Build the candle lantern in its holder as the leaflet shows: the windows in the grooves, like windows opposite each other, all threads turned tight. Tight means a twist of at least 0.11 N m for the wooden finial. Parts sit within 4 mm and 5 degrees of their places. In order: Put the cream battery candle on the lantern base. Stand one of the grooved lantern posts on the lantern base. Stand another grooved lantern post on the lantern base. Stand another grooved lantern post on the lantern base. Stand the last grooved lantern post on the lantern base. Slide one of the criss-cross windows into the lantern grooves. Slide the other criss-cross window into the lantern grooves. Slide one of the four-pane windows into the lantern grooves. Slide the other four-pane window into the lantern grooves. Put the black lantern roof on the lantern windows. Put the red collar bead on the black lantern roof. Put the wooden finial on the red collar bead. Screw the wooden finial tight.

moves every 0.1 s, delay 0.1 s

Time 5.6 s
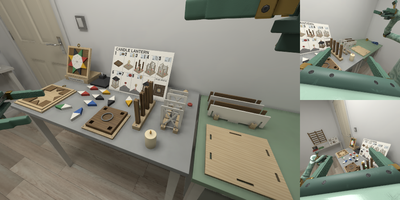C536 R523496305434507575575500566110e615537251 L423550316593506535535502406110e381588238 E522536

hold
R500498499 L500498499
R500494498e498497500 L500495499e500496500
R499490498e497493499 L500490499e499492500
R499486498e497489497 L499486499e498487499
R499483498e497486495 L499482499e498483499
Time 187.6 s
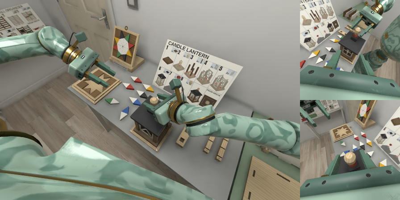C554 R503594322448552567578498562058e601568266 L464583336579558480478496403054e376537291 E521554

R501488499501500500500 L512499501492486503500
R503479499503501501500 L513499502492486503500
R509481498508501504500 L513499502492486503500
R514488496514501506500 L513499502492485504500
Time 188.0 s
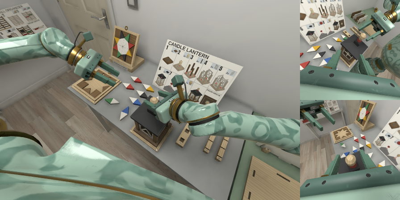C554 R504589321447549569579497562058e602566266 L469583337580559488498483401054e376537291 E521554

R518491495517501507500 L514499501493485505500
R519492495518501508500 L514499501493486505500
R519493495519501508500 L513499501492486505500
R519494494519501508500 L512500502492485505500
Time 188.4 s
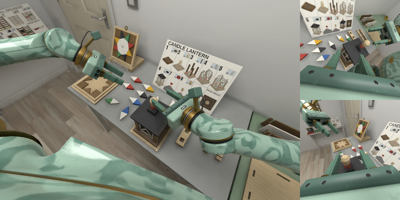C554 R511585320445526579580491559058e609574254 L474583338577564498520473406054e376538293 E521554

R520494493518500509500 L511500501493485506500
R521494492518499509500 L511500500492486506500
R524495490517498509500 L511500500492485507500
R527496488514495509500 L511501500492485507500
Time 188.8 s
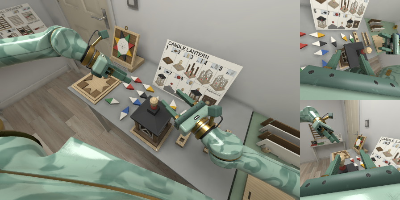C554 R520582317443498582581485556058e612584235 L479584338570571506542465416054e379540296 E521554

R530498486508491507500 L511500498492486507500
R532503485501488503500 L511500498491486507500
R527506487494488497500 L510500497491485507500
R520506490489489493500 L510501497492485507500
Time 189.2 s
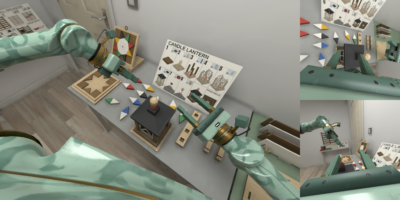C554 R532582311432488573574487566058e607594211 L484584338560579510562461432054e384543303 E521554

R516505493487490491500 L510501497492485507500
R516505493487491491500 L510501496491485507500e518501519
R514504492487492489500 L509500495491485507500
R512504493487492488500 L509499494491485507500
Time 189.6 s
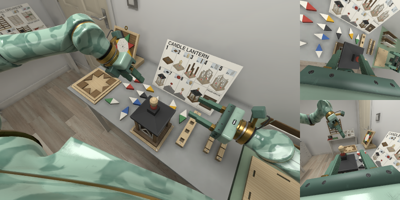C554 R539584308423510563562491578058e623576214 L488584336549586512579462453054e390544310 E521554

R512505494487493487500 L509500494491485506500
R511505494487493486500 L509501493491485506500
R511505494488493486500 L508500493492485506500
R511506494488493486500 L508499492492485505500
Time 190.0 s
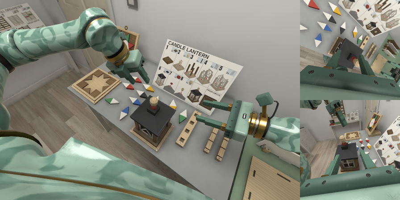C554 R544586305421535551553496585058e631559220 L492584333538592510591465477054e399545317 E521554

R511510494489494486500 L509499492493484505500
R509512494490494487500 L509500491493484505500
R505509496494496492500 L508500491493484505500
L508500490494483505500
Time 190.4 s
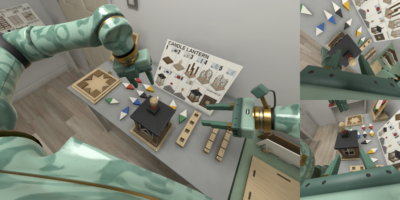C554 R548590303426556537545500589058e632552224 L496584330529596508596471503054e407544322 E521554

L508500490495483505500
L508499490495483505500
L508499490495483505500
L508500490495483506500
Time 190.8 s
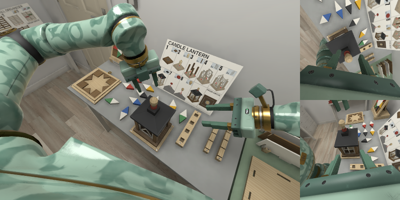C554 R548591303427557536544500590058e632552225 L499584326519598506594480529054e416544326 E521554

L507500490496483506500
L507499490496484506500
L507499491496485506500
L507500492497486505500
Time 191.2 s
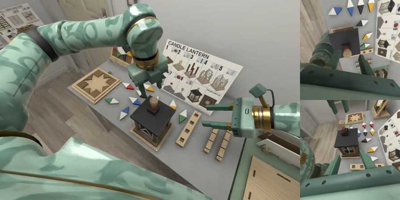C554 R548591303427557537544500590058e632552225 L502584322509600503585491552054e426543330 E521554

L506500492498487505500
L504501493498489504500
L503505495498492503500
L502509496498495502500
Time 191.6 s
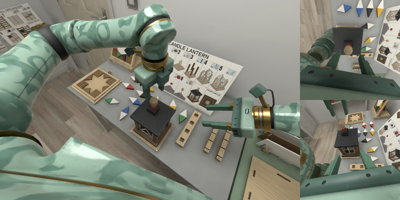C554 R548591303427557537544500590058e632552225 L505584319502600501574498567054e433543331 E521554

L501507498
hold
hold
hold
L497510500500500501500
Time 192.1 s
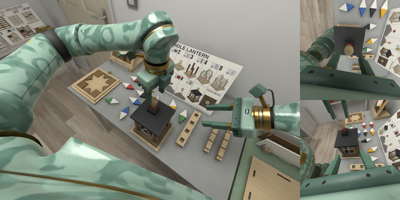C554 R548591303427557537544500590058e632552225 L505587318500600500572500569054e435545331 E521554

L494521500
L495524500500500501500
L497520500
L500511499
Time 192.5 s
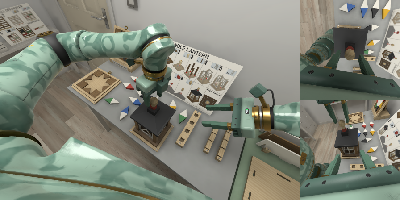C554 R548591303427557537544500590058e632552225 L504594318499600499572501569054e433548330 E521554

hold
hold
L499499500
L499500500500497500493
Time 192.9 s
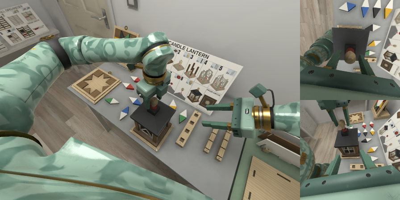C554 R548591303427557537544500590058e632552225 L504597318499600499572501569054e433550330 E521554

L500500500500484500500
L500499500500470500500
L500499500500463500500
L500500499500465500500e500503499
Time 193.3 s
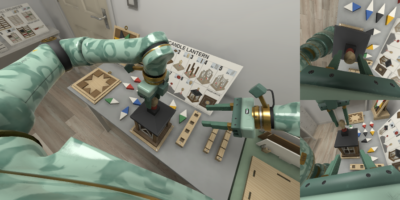C554 R548591303427557537544500590058e632552225 L503597318499600499555501584047e433552329 E521554

L500500499500478500500
L499500500500492500500
hold
L500499500500500500500
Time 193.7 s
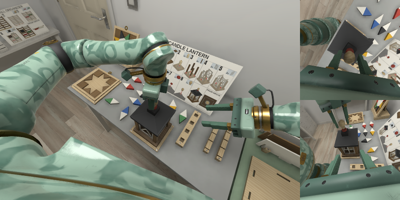C554 R548591303427557537544500590058e632552225 L503597318499600499524501597047e433553329 E521554

L500499499500500500479
hold
hold
L500500499
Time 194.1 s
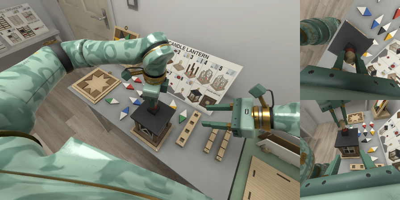C554 R548591303427557537544500590058e632552225 L503597318499600499524501597031e433553329 E521554

L500500499500504500500
L500500499500521500494
L500500499500541500500
L499500500500551500500
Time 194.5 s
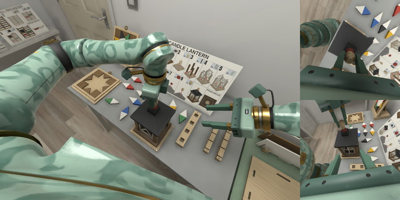C554 R548591303427557537544500590058e632552225 L504597318499600499536501593030e433552329 E521554

L499500500500552500500
L500500499499552500500
L500500499499552500500
L500500499500552500500
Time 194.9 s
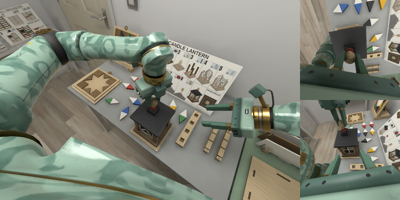C554 R548591303427557537544500590058e632552225 L504597318499600499590501543030e433545331 E521554

L499501499500552501500
L499501500500552501500
L499501500500552501500
L499501500500552501500
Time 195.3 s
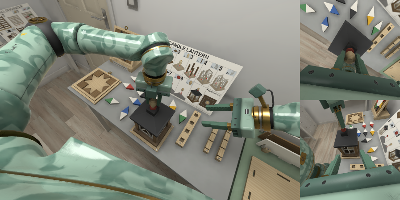C554 R548591303427557537544500590058e632552225 L504597318499600499595500468030e433539331 E521554

L499501500500552501500
L499501500500552501500
L499501500500552500500
L499501500500552500500
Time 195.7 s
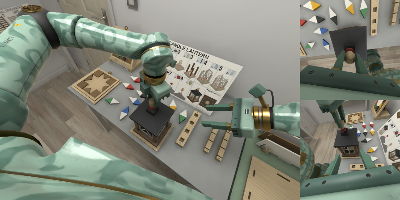C554 R548591303427557537544500590058e632552225 L504597318499600499546500411030e433533332 E521554

L499501500500552500500
L500501500500552501500
L500501500500552501500
L499501500499552500500
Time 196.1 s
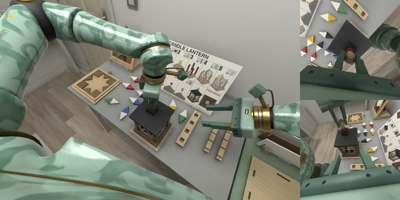C554 R548591303427557537544500590058e632552225 L504597318499600499471499404030e434528332 E521554

L499501500499552500500
L499501500499552500500
L500501500500553500500
L500501500500552501500
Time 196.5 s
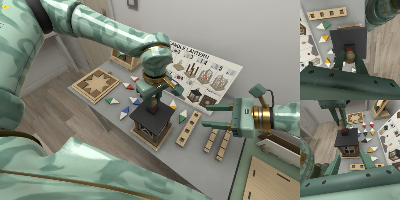C554 R548591303427557537544500590058e632552225 L504597318499600499412499452030e435523331 E521554

L500501500500552501500
L500501500500552500500
L499501500500552500500
L499501500500552501500
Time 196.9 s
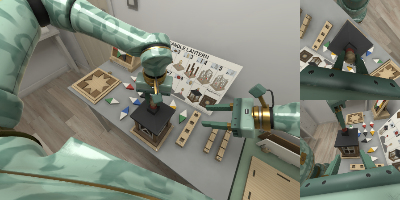C554 R548591303427557537544500590058e632552225 L504597318499600499403500526030e436519331 E521554

L500501500500549501500
L500501500500531500500
L500501501500512500500
hold
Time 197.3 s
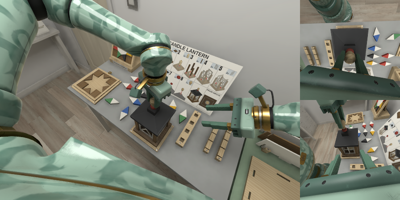C554 R548591303427557537544500590058e632552225 L504597318499600499439500579030e437516330 E521554

hold
L500500500500500500500
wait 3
L500500500500500500517
hold
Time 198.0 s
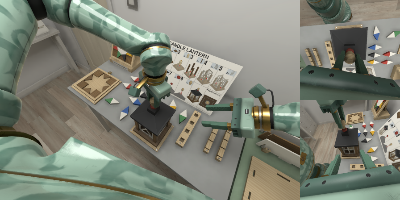C554 R548591303427557537544500590058e632552225 L504597318499600499441500581030e437516330 E521554

hold
hold
L500499499500498500500
L500500499500481500500
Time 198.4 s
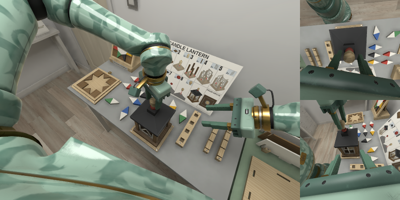C554 R548591303427557537544500590058e632552225 L504597318499600499441500581047e437516330 E521554

L500501499500459500500
L500500500500447500500
L500500500500445500500
L500500500501445500500
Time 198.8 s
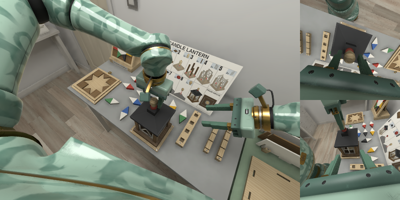C554 R548591303427557537544500590058e632552225 L504597318499600499410500543047e436518330 E521554

L500500500501445500500
L499499499500445500500
L499500499500445500500
L500500500500445500500
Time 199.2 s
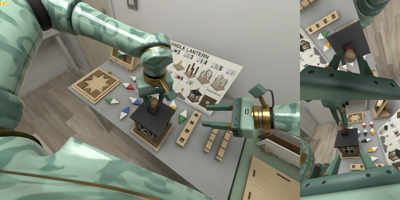C554 R548591303427557537544500590058e632552225 L504597318499600499407499463047e435523331 E521554

L500500500500445500500
L500500500501444500500
L500500500501445500500
L499500499501445500500
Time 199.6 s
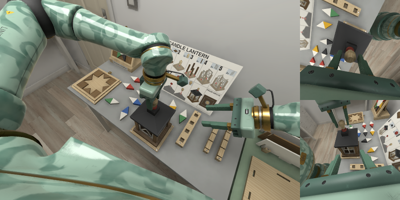C554 R548591303427557537544500590058e632552225 L504597318499600499463499407047e434527331 E521554

L499499499500445500500
L500499500500445500500
L500500500501445500500
L500500500501445500500
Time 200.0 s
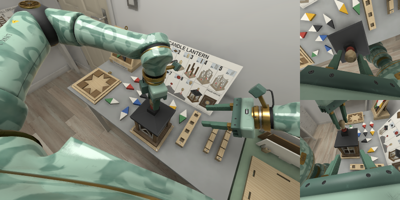C554 R548591303427557537544500590058e632552225 L503597318499600499542499409047e433533332 E521554

L500500499500445500500
L500500500500444500500
L500500500501444500500
L500500500501445500500
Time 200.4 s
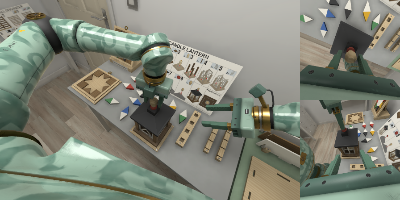C554 R548591303427557537544500590058e632552225 L504597318499600499595501469047e433538331 E521554

L500500499500445500500
L499499499500445500500
L499499500500445500500
L500500500501445500500
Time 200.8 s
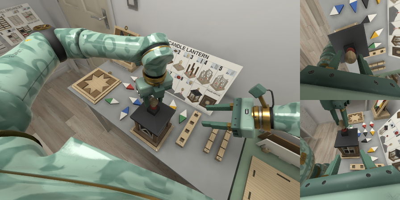C554 R548591303427557537544500590058e632552225 L503597318499600499588501548047e432545331 E521554

L500500500501447500500
L500500499500464500500
L500500499500485500500
L500500500500497500500
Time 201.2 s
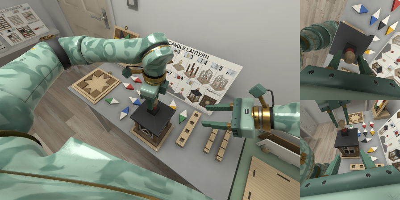C554 R548591303427557537544500590058e632552225 L503597318499600499535501594047e433551330 E521554

hold
L500500499500500500478
hold
L499500499
